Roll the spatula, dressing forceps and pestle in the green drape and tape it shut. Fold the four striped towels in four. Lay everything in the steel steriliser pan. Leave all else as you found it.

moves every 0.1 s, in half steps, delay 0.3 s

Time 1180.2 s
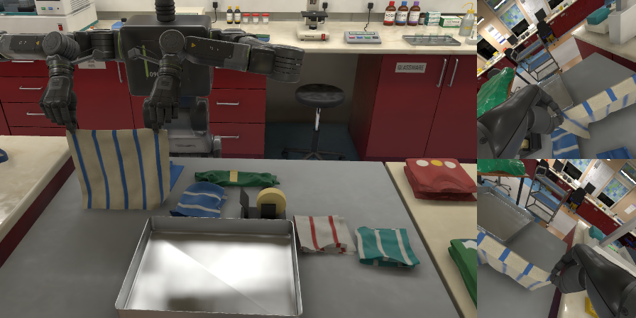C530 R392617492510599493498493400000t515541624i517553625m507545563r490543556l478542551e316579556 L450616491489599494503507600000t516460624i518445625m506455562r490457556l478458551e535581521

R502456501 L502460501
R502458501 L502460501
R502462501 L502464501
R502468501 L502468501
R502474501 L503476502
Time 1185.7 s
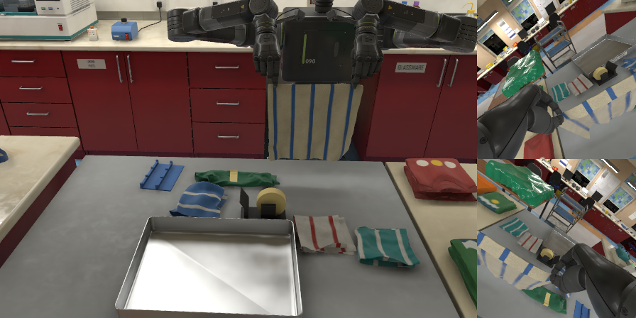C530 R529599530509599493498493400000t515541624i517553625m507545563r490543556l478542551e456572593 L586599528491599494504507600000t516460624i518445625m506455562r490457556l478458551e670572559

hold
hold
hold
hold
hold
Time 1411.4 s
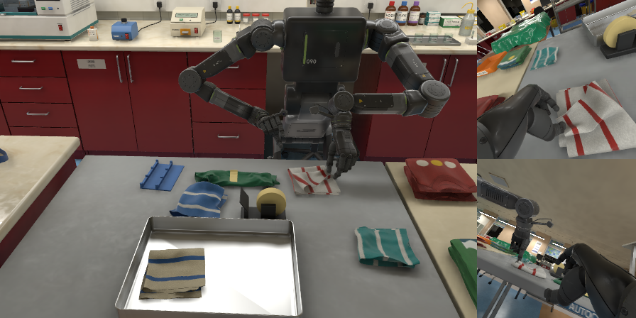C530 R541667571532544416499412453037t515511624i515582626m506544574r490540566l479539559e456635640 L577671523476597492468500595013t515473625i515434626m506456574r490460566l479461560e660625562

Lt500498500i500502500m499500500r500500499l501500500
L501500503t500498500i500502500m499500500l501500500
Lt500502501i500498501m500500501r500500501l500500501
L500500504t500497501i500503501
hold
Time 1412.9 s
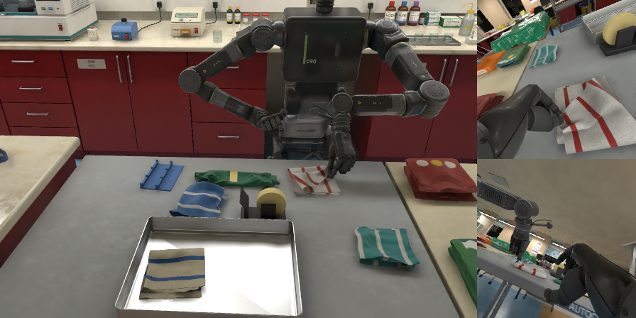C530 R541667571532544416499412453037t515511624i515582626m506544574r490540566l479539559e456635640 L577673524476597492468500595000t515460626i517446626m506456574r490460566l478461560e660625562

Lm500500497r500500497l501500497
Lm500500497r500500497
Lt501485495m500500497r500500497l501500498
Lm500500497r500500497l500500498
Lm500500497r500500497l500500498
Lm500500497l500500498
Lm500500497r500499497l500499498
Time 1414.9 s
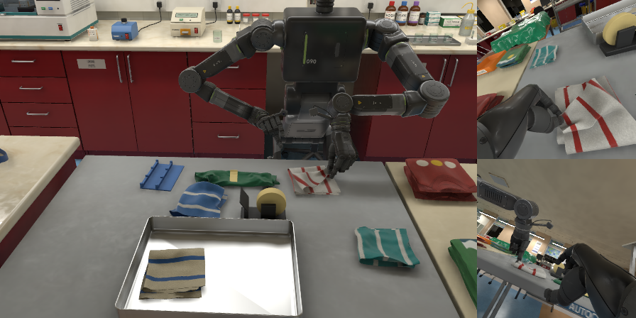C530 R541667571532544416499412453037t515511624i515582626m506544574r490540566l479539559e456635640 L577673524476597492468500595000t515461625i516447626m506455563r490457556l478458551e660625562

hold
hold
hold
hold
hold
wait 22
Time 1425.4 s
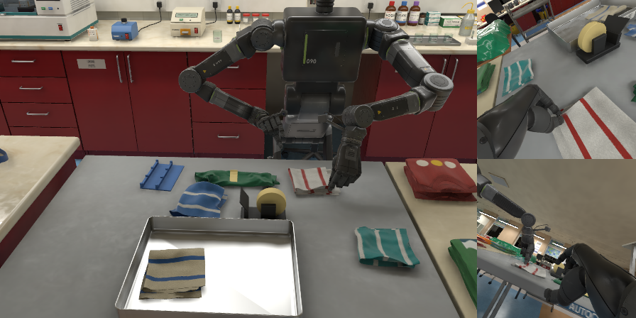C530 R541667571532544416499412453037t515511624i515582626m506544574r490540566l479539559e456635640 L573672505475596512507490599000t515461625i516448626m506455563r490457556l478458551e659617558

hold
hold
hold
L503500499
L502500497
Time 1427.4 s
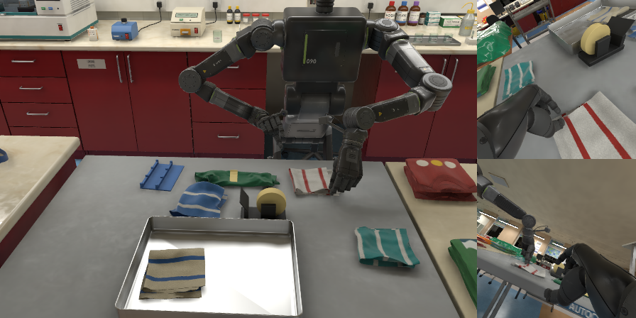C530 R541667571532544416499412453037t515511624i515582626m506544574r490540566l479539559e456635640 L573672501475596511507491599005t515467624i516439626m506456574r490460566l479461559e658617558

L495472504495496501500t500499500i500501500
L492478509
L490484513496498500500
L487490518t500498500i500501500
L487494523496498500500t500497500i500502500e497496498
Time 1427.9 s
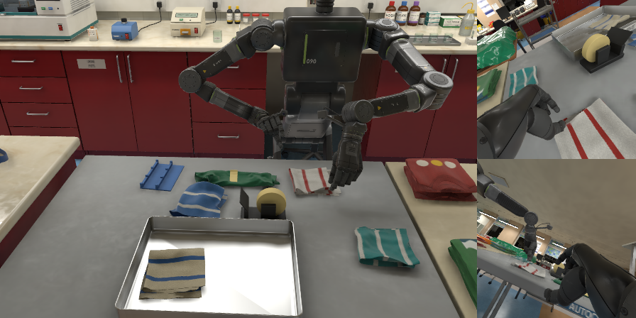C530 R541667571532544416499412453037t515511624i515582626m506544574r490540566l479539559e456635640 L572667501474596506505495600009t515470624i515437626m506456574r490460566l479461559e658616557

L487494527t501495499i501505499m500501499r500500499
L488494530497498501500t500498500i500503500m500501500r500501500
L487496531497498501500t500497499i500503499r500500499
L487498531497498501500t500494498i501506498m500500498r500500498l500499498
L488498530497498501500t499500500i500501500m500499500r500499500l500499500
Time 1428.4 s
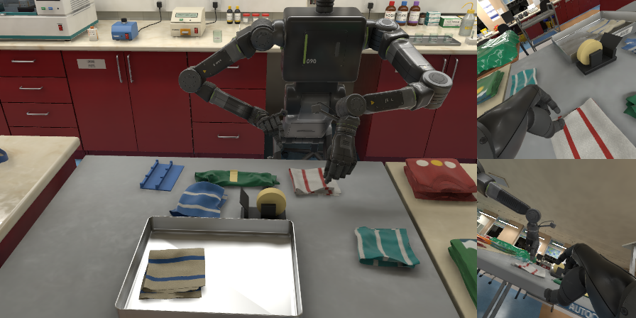C530 R541667571532544416499412453037t515511624i515582626m506544574r490540566l479539559e456635640 L569664506474597503504498600002t515466624i516441625m506456574r490460566l479461559e657615557

L489500528t500498500i500503500m500500499r500499500
L489502526t500502501i500497501m500500501r500500501l501500501
L490506525t501500500i500499500
L489510526t501496499i501504499m500500499r500500499l500500499
L490514525500500500500t500497501i500503501m500500501r500500501l500501500
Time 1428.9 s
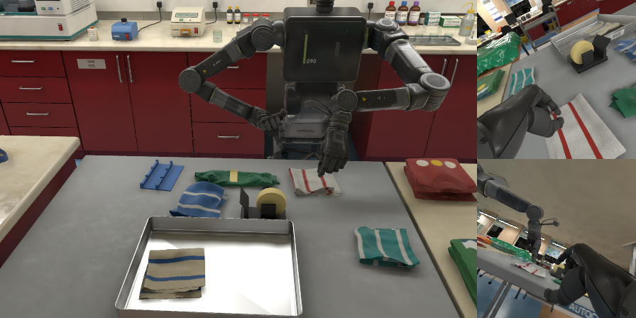C530 R541667571532544416499412453037t515511624i515582626m506544574r490540566l479539559e456635640 L565664513474596500502500600000t515463624i516445625m507456573r490459565l478460559e656617557

L493514524r500500501
L496512519t499498501i500503501l500500501e496504500
L496510514
L498506508t500494498i501507498m500500499r500500499l500500499
L500502504t501489496i502511496m500500497r500500497l501500497
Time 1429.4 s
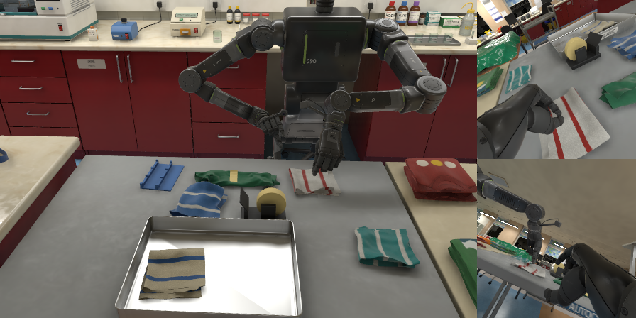C530 R541667571532544416499412453037t515511624i515582626m506544574r490540566l479539559e456635640 L562667519474597500502500600000t515461625i516446626m507457574r490460566l479461559e654620558

Lt501491497i502509497
Lt501495499i501505499m500500497r500500497l501499497
Lt500496499m500500497r500500497
Lm500500497l500499498
L503502499t500496498i500503499r500499498
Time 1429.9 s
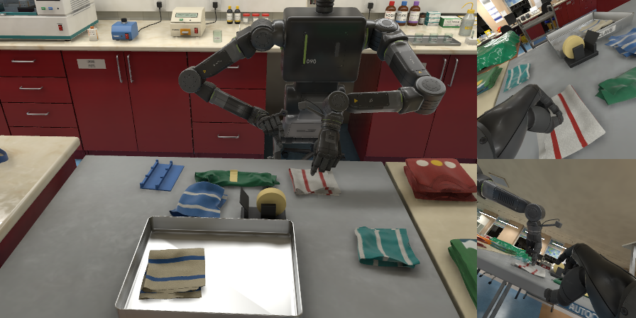C530 R541667571532544416499412453037t515511624i515582626m506544574r490540566l479539559e456635640 L562669521474597500502500600000t515459624i517448626m507456572r490460564l479461557e654620558

L501508498i500502499m499500500r500499500l500500501
L502514497m500500501r500500501
L502516497m500500502r500500502
L502514497t500496499i501500500m500500502l500501502
Lm500500502r500500502
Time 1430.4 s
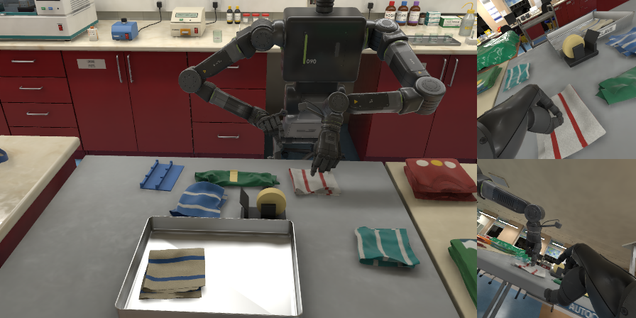C530 R541667571532544416499412453037t515511624i515582626m506544574r490540566l479539559e456635640 L562670520474597500502500600000t515461624i517450625m506456569r490459561l479460555e654621558

Li500499500
Lm500500501
hold
Ll500500501
Lm500500501
L503504499t500496499r500500501
L503508499
L500512500501500498500i500498500
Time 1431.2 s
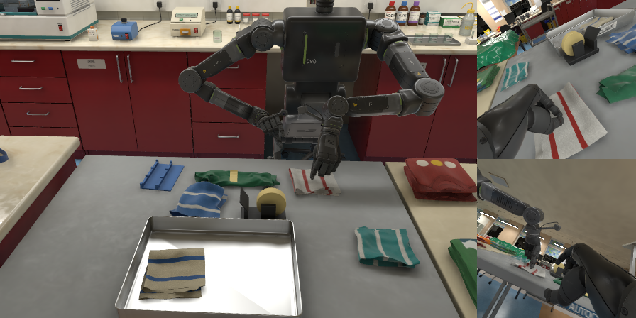C530 R541667571532544416499412453037t515511624i515582626m506544574r490540566l479539559e456635640 L562672520474597500502500600000t515462625i517450625m506457572r490459564l478461558e654622559

L500512500
L500508500t501491497i501505498m500500499r500500499l501500499
L502506501t501486495i501509496m500500497r499500497l501500497
Lt501485495i501510496
L503504499m500500497r500500497l501500497
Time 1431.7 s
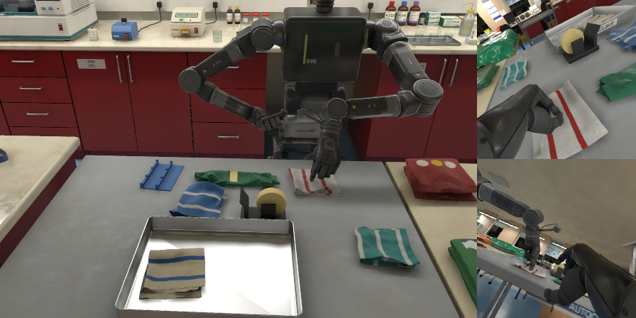C530 R541667571532544416499412453037t515511624i515582626m506544574r490540566l479539559e456635640 L562674520475597501502500600000t515461625i518450625m506457573r491459565l478461558e653623559

Li502510496m500500497r500500497
L503504499m500500497l500499498
Lt502485495m500500497r500499497l500500498
Lt502484496m500500497l500499498
Li500510496m500500497r500499498l500499498
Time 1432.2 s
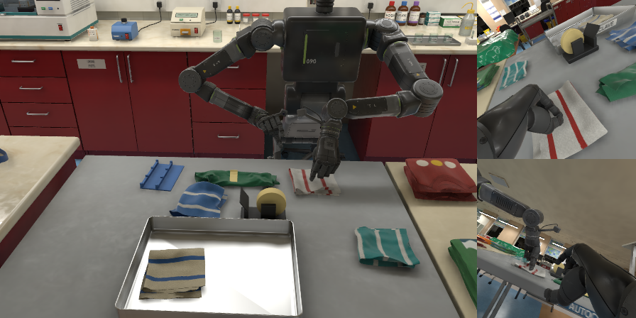C530 R541667571532544416499412453037t515511624i515582626m506544574r490540566l479539559e456635640 L561674520475597501502500600000t514461625i519452624m506456568r490459560l479461554e653623559

Lt502484495m500499498r500499498
Lt502483495i501511495m500499498l500499499
Lr499499499l500499499
L503504502
L503504506t502483495i502513495
L503504511
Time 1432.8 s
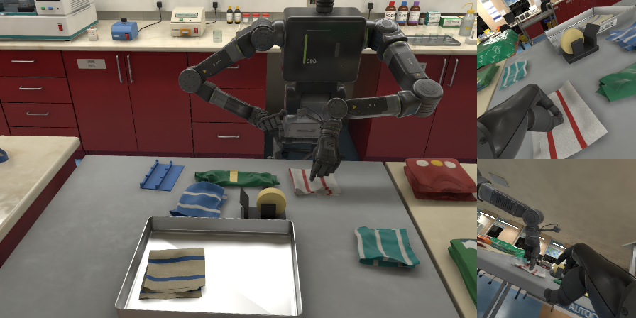C530 R541667571532544416499412453037t515511624i515582626m506544574r490540566l479539559e456635640 L561674520475597501502500600000t514460625i517451625m506456564r490458557l478459551e653623559

L504504516
L505504524
L504504530
L503504534
L502504536
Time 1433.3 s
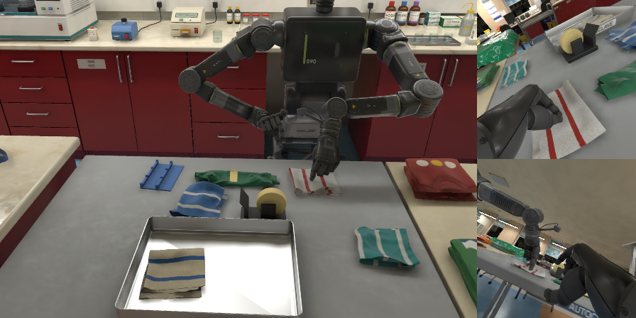C530 R541667571532544416499412453037t515511624i515582626m506544574r490540566l479539559e456635640 L562674522475597500502500600000t513457625i517449626m506455563r489457556l478458551e654624559

L505502535
L505504535
L505504535
L502502536
L503502534
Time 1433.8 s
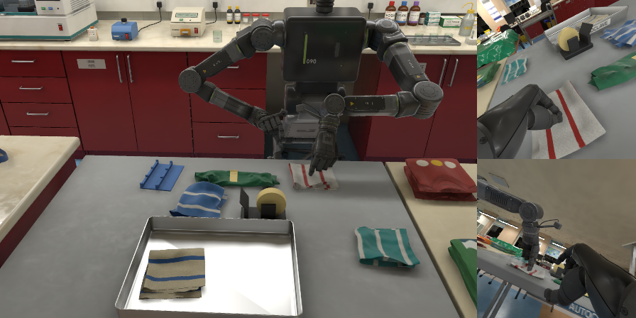C530 R541667571532544416499412453037t515511624i515582626m506544574r490540566l479539559e456635640 L562674529475597500502500600000t513457625i517449626m506455563r489457556l478458551e654625560

L502504536
L505504535
L504502537502500501500
L504502533
L503504527
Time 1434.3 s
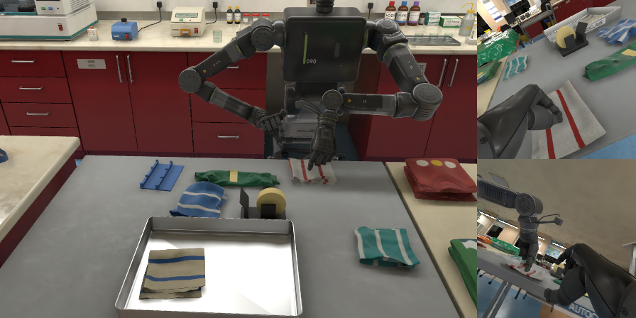C530 R541667571532544416499412453037t515511624i515582626m506544574r490540566l479539559e456635640 L562674537475597500502500600000t513458625i517449626m506455563r489457556l478458551e655628562

L503504523
L502502520
L504502514500500500500
hold
hold
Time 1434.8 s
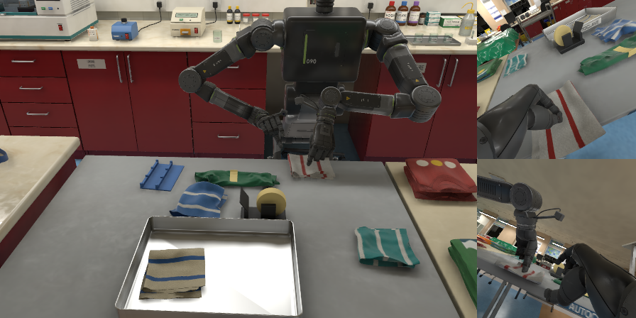C530 R541667571532544416499412453037t515511624i515582626m506544574r490540566l479539559e456635640 L562674545474597501502500600000t513458625i517449626m506455563r489457556l478458551e655630563

L502502501
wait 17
L503492499
L504480500
L503470499
L503468499
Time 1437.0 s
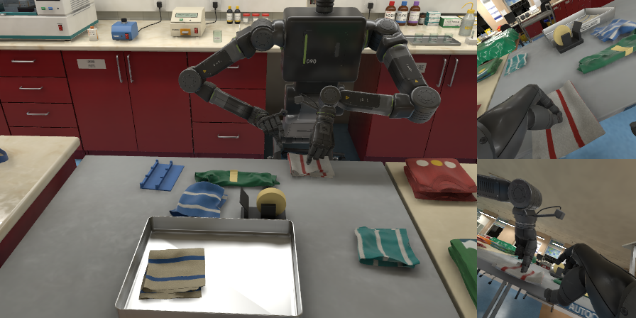C530 R541667571532544416499412453037t515511624i515582626m506544574r490540566l479539559e456635640 L562674546474597500502500600000t513458625i517449625m506455563r489457556l478458551e655631563

L508472498
L516476493
L524476486t502499499i499500500m500501504r500501503l501501503
L531470483i500499500m500501507r500502506l501502505e531474495
R505502499498500499500 L541462477i501500500m500501508r500502506l501502506e540466495
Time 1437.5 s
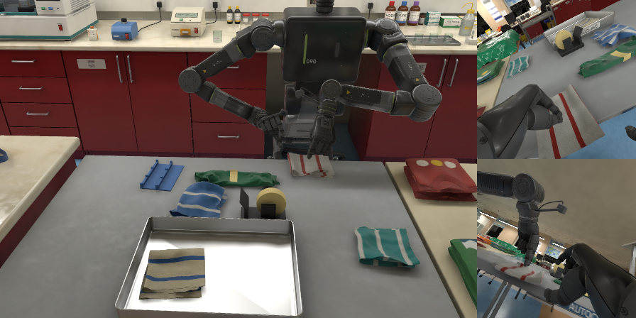C530 R541667571532544416499412453037t515511624i515582626m506544574r490540566l479539559e456635640 L563668546474597501502500600000t513458625i517449625m506455563r489457556l478458551e655629562

R510504499 L545460473t501495498i501503499m500500505r500501504
R516508500496500500500 L550464469t501497499i500499500m500500503r500500503l500500502
R521512500495500501500 L551468467i500499500m500500502l500500502
R526516499493500500500 L552478465t501498499m500500502r500500502
R529518498493500500500 L551486463i500498500
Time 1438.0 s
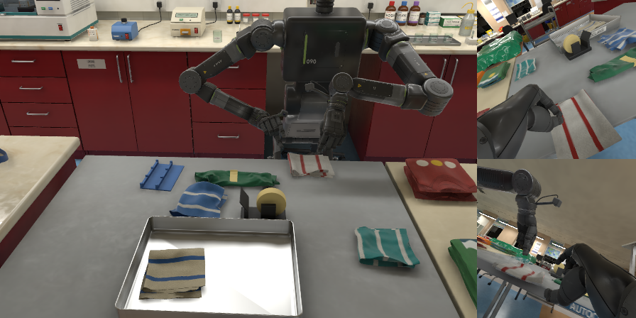C530 R541668571532544416499411454037t515511624i515582626m506544574r490540566l479539559e457636640 L571661542474597500502500600000t514460625i517449625m506457571r490460563l479461557e663623562

R531518499493498500500 L551490460
R532518500492498502500 L552490458m500500501
R532514500491500499500 L550492457t501496499i500498500e545478519
R533512498491500499500 L551494456e542478519
R533510496493500500500 L552494454e537480519
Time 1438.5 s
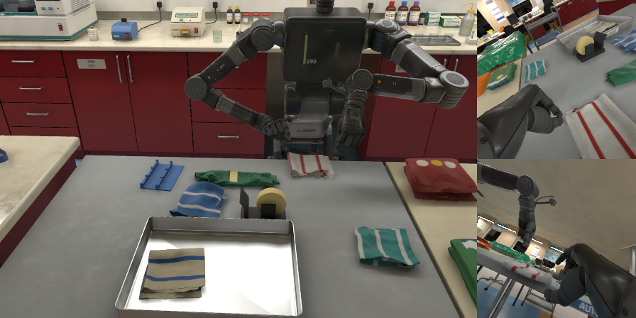C530 R547671571532539414499409459037t515511624i515582626m506544574r490540566l479539559e462643640 L583656533474597501502500600000t514461625i518450625m506457574r490460565l479461559e675618565

R533512491495500501500 L551494451e535484520
R532510488496500500500 L552496449e531484518
R531508486496500500500 L551496448
R527506485496500500500 L545498454t501497499
R522502485495500501500 L536498461
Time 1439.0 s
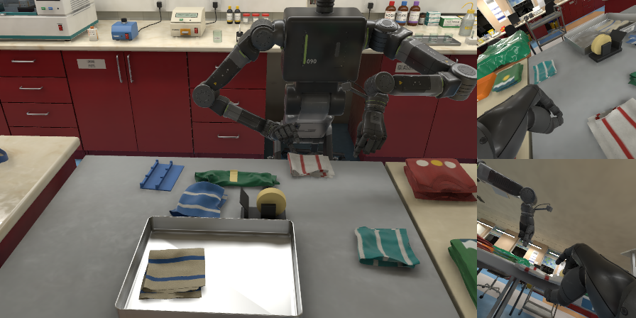C530 R555675570532533411499406465037t515511624i515582626m506544574r490540566l479539559e470651639 L596654522474597501502500600000t514461625i518450625m506457574r490460565l479461559e685613570

R516502488 L529498470
R512500491 L520498477t501496499i500499500
R506500497 L510498487
R503500499498500499500 Lm500500499
L500498500
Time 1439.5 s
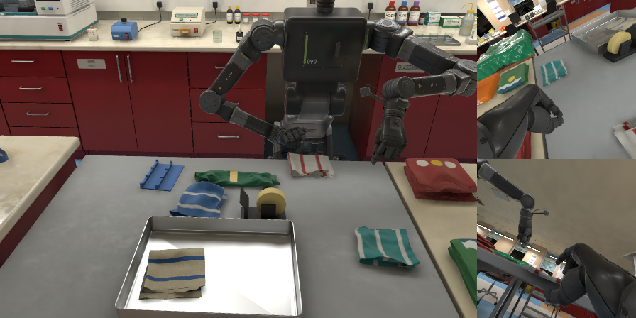C530 R561676567532529410500405469037t515511624i515582626m506544574r490540566l479539559e476656637 L606654512474597501502500600000t514461625i518450625m506457574r490460565l479461559e690610573

hold
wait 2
Li500498500
R497498501 L497500501
Lt501497499
L497500501
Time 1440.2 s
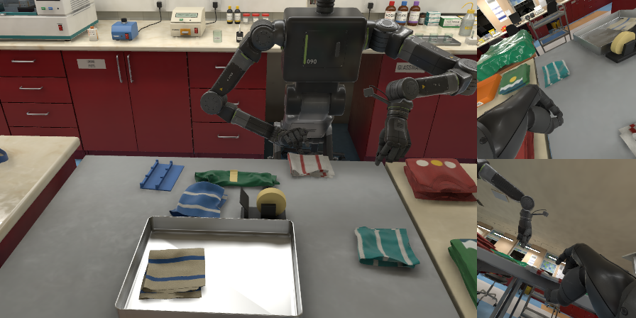C530 R562676566532528410499405470037t515511624i515582626m506544574r490540566l479539559e477657636 L607654510474597501502500600000t514461625i518450625m506457573r490460565l479461559e690610573

R500500500
Lt501496499
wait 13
Lt501497499
hold
hold
Lt501496499
hold
Lr500500499
hold
hold
hold
hold
hold
hold
hold
hold
hold
hold
R501498491
R499500481
R499500469502500501500
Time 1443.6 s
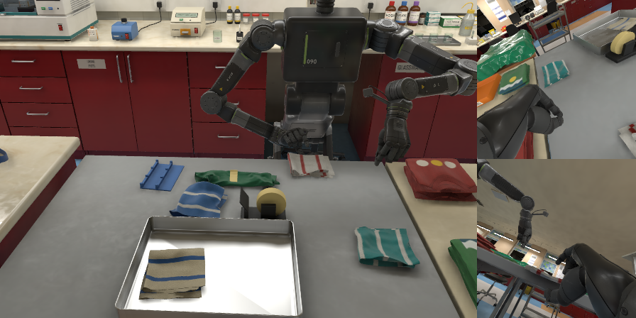C530 R562676567532528410499405470037t515511624i515582626m506544574r490540566l479539559e477657637 L607654510474597501502500600000t514461625i518450625m506457573r490460565l479461559e690610573

R498498464t500502500i500498500
R499494462504500500500t500505500i500496500 Lt500497498
R498494467505500499500t500503500i500498500 Li500497500
R499492481507500500500i500499500 Lt501496499i500498500
R500492493t500506500i500494500m500500499r500500499l500500499 Lt501494498i500500499m500500498r500500499l500500499
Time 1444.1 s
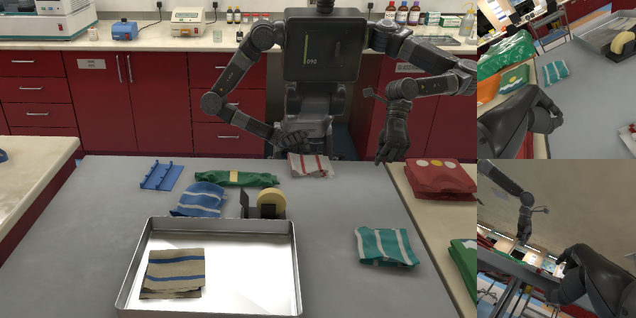C530 R562676560532529410500405469036t515512624i515581626m506544574r490540566l479539559e477657634 L607654510474597501502500600000t514461625i518450625m506457573r490460565l479461559e690610573

R498492499506500501500t500501500i500498500m500499500r500500501l500500501 Lm500500497r500499498l501500498
R500494500507500500500t500504500i500494500r500500501l500500501 Lt501495499i500499500l501500498
R500494500507500500500t500504500m500500501 Lt501495499m500500498r500500498l500499498
R500494500505500499500t500504500i500494500
R500494500507500500500t500504500i500496500 Lt501496499i500498500
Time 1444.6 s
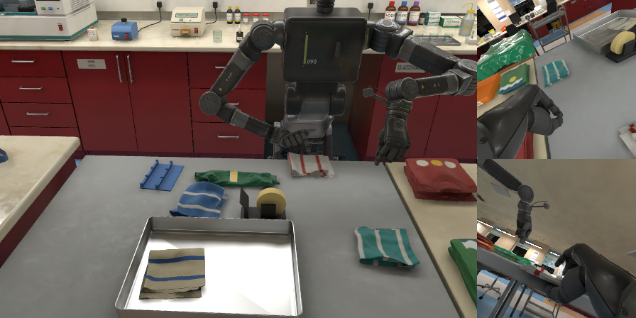C530 R562675557532535412500407463027t515517624i515576626m506543574r490540566l479539560e476656633 L607654510474597501502500600000t513461624i518451625m506457571r490459563l479461557e690610573

R500494500507500500500t500504500i500495500
R497496501507500500500t500504500 Li500498500m500500501r500500501l501500501
R497496501504500500500t500504500i500497500 Li500498500
R500498500504500500500t500501500i500496499l500500499
R500498500t501507499i501491498m500500498r500500498l500500498 Lt501497498i500497500
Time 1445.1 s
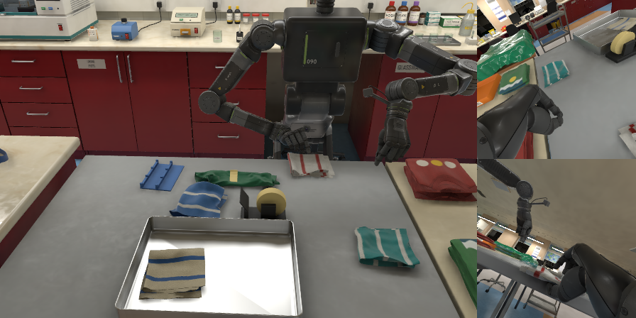C530 R562674557532539414499409458018t515523624i515569626m507544575r490540566l479539560e476656633 L607654510474597501502500600000t513461624i518451625m506457570r490459562l478460556e690610573

Rt500501500i500498500m499500500r500500499l500500499
Ri499503500r500500501 Lt501496499i500498500
Rt499499501i499505501m500500501r500500501l501500501 Lt501495499i501499500m500500499r500500499l500500499
Li500499500
Lm500500498r500500498l500500499
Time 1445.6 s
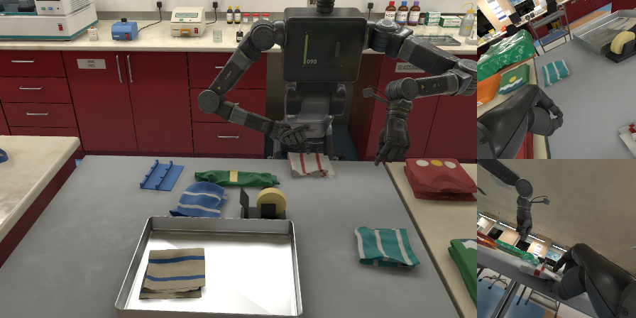C530 R562674557532541415499410456010t516528624i516563625m506544574r490540565l478539559e475655634 L607654510474597501502500600000t513462623i518451625m506457571r490459563l479460557e690610573

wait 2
Li500498500
Li500498500
Li500498500
Lt500496499i500498500
Rt500503499i500498499 Li500498500
R500500500503500499500t500502500i500498500 Li500498500
R501500503507500500500t500505500i500497500 Lt501497498m500500501
R501500503507500500500i500496500 Lr500500501
R499500502506500501500t500505499i500496499m500500499 Lt501496499i500498500
R499500502506500501500t501510497i501491497m500500497r500500498l500501498 Lt501496499i500498500r500499500
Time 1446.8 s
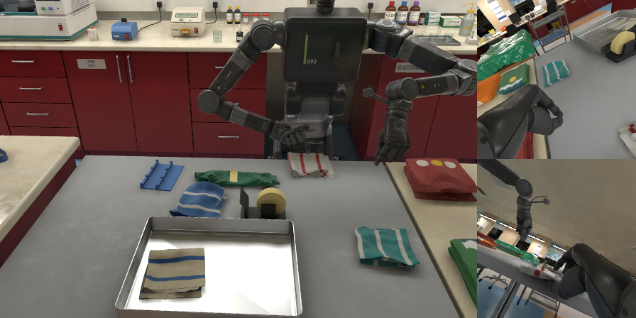C530 R562674557532542415499410456010t515529624i515565625m506544575r490540566l479539560e475655634 L607654510474597501502500600000t513461624i519451625m506457569r490459561l479460556e690610573

R499500502507500500500t500505500i500496501m499500500r499500500l500501500 Li500498500m500500499l500500499
Rt500502501i500500502m500500501r500500501l500500501 Li500498500
R500500500t500500501i500499501r500500501 Li500498500r500500499
Rt500504500i501494500 Li500498500
Rt500505500 Li500498500
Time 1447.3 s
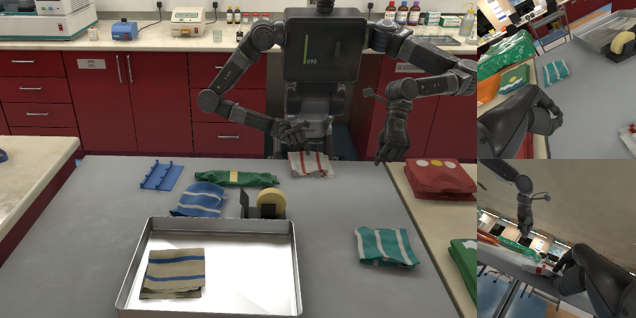C530 R562674558532547418499413450000t516538623i516557624m506544573r490540565l479540558e474655635 L607654510474597501502500600000t513461623i519451625m506457569r490459561l478460556e690610573

Ri501493499 Li500498500
Rt500507500i501492498 Li500498500
Ri501492498 Li500498500
Rt500509497i501490497l500500499 Li500498500
Rt501518494i503482493m500500497r500500497l500500497 Li500498500
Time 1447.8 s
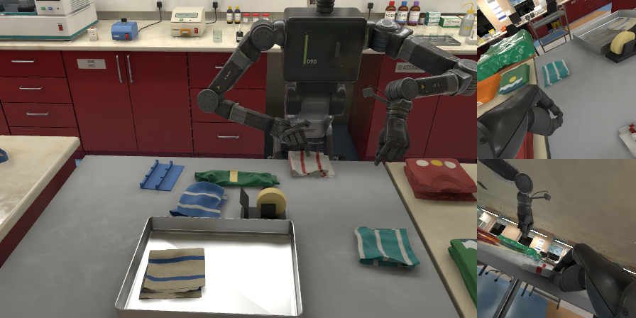C530 R562675558532547418499414450000t515539625i516555627m506544574r490540566l479539560e474655635 L607654510474597501502500600000t513461623i519451625m506457569r490459561l478460555e690610573

Rt502524491i504476490l501500497 Li500498500
Rm500500497r500500497 Li500498500
Rm500500497r500500497l501501497 Li500498500
Rm500500497 Li500498500
R500496500i503476490m500500497r500500497l500500498 Li500498500
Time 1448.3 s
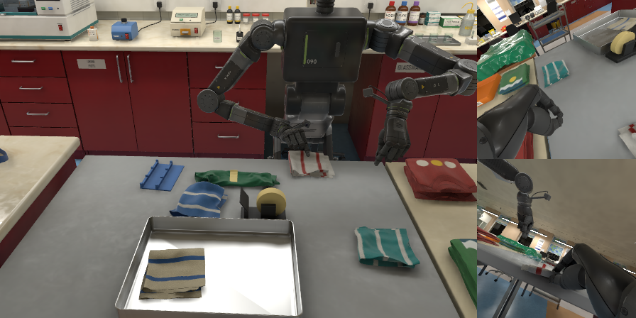C530 R562675558532547418499414450000t515539626i516554626m506544572r490540564l479539557e474655635 L607654510474597501502500600000t513461623i519451625m506457569r490459561l478460555e690610573

R499490497m500500497r500500497l500500498 Li500498500
R500482493502500501500m500500497l500500498 Li500498500
R501476487m500500497r500501497l500501498 Li500498500
R501466482503500499500m500500497l500501498 Li500498500
R500460477503500499500m500501498 Li500498500
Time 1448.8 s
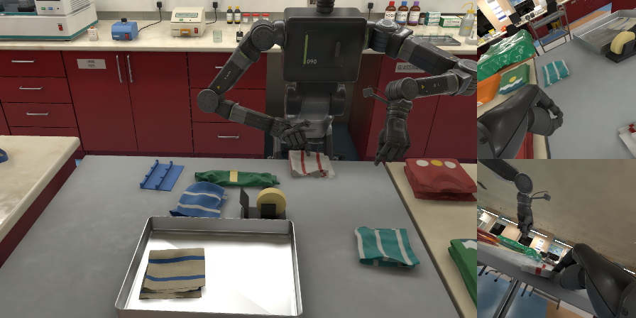C530 R562674558532547418499414450000t515539626i517553626m506544567r490540560l479540554e474655635 L607654510474597501502500600000t513461623i519451625m506457569r490459561l478460555e690610573

R499456474505500499500r500501499l500501499e493492480 Li500498500
R497456473507500500500m500501499 Li500498500
R498456471507500500500r499501499 Li500498500
R498458471507500500500r499501499 Li500498500
R497456468507500500500r500502499 Li500498500
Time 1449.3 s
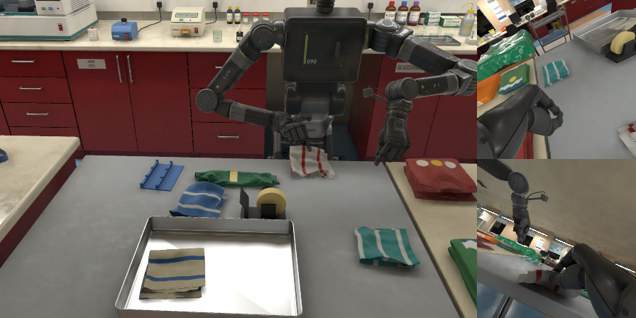C530 R562666553532550419499415447000t515539626i517553626m506545563r490541557l478541551e473654632 L607654510474597501502500600000t513461623i519451625m506457569r490459561l478460555e690610573

R497458468507500500500 Li500498500
R497458468506500501500 Li500498500
R497458468507500500500 Li500498500
R497456468507500500500 Li500498500
R495458469507500500500e495488456 Li500498500
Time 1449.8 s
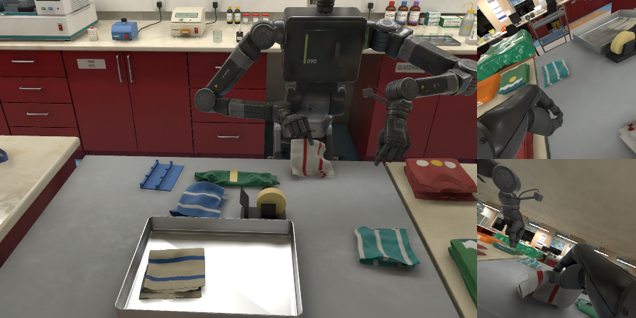C530 R562656545533555423499419442000t515539626i517553626m506545563r490543556l478542551e473653626 L607654510474597501502500600000t513461623i519451625m506457569r490459561l478460555e690610573

R493458468507500500500e495484453 Li500498500
R493456468507500500500e494482455
R492454470507500500500
R489456471509500501500
R486458471509500501500
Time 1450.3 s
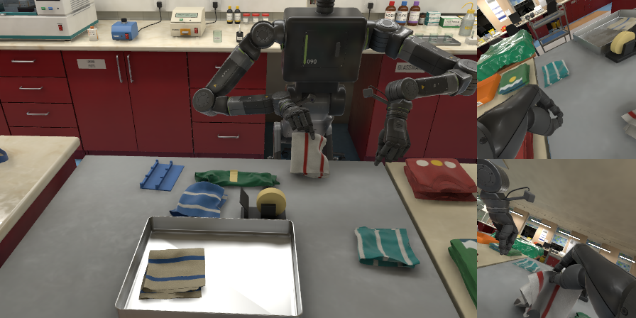C530 R561647538533559426499422437000t515539626i517553626m506545563r490543556l478542551e472650617 L607654510474597501502500600000t513461623i519451625m506457569r490459561l478460555e690610573

R486458471507500500500
R485460470507500500500
R485460470507500500500
R482462471506500501500
R480464475506500501500 Li500497500
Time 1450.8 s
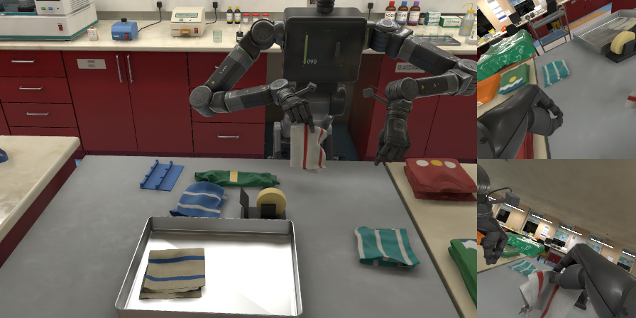C530 R558635529533565431498427431000t515539626i517553626m506545563r490543556l478542551e470644605 L607654510474597501502500600000t513461623i519451625m506457569r490459561l478460555e690610573

R476464474507500500500e481460477 Li500497500
R473464475e479458481 Li500498500
R468464475505502499500 Li500498500
R466466476507500500500 Li500498500
R466466476507500500500 Li500498500
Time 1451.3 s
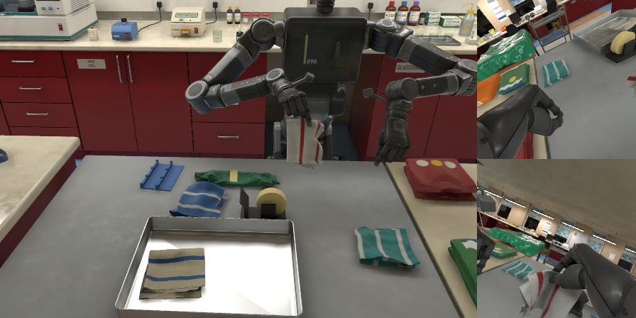C530 R554628523533568435499431427000t515539626i517553626m506545563r490543556l478542551e468637600 L607654510474597501502500600000t513461623i519451625m506457569r490459561l478460555e690610573

R464466475506500501500 Li500498500
R465470477504500500500 Li500498500
R461470475504500500500 Li500498500
R464474475505500499500 Li500498500
R465474473507500500500 Li500498500
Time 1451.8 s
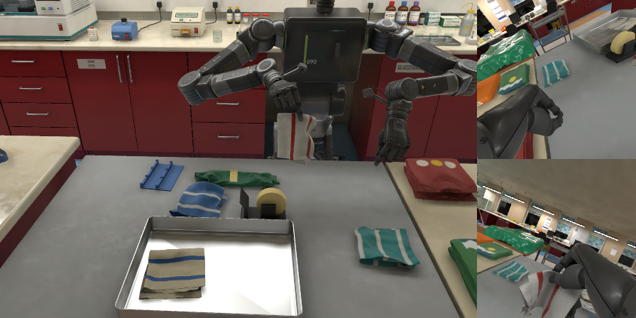C530 R545619516533572439499436423000t515539626i517553626m506545563r490543556l478542551e461625597 L607654510474597501502500600000t513461623i519451625m506457569r490459561l478460555e690610573

R465476473 Li500498500
R462478474504500500500 Li500498500
R462480474504500500500 Li500498500
R462478474504500500500 Li500498500
R466482476504500500500 Li500498500
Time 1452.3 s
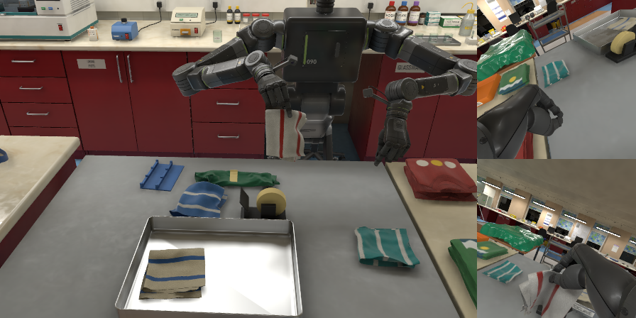C530 R537614510533575442498439420000t515539626i517553626m506545563r490543556l478542551e458619598 L607654510474597501502500600000t513461623i519451625m506457569r490459561l478460555e690610573

R469484478504500500500 Li500498500
R476488482 Li500498500
R482490487503500499500 Li500498500
R490494494 Li500498500
Li500498500
